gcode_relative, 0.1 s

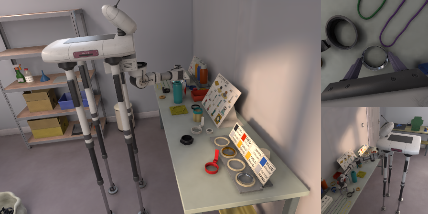R 590 557 820, -8 8 -99, 71 71 0, 75. Base. Camera 257 -1408 1669, 7 88 -46, 99 -12 -8

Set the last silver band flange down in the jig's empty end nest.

G91 G1 X0.3 Y-0.1 Z3.8 A0.0 B0.0 C0.0 S71.7
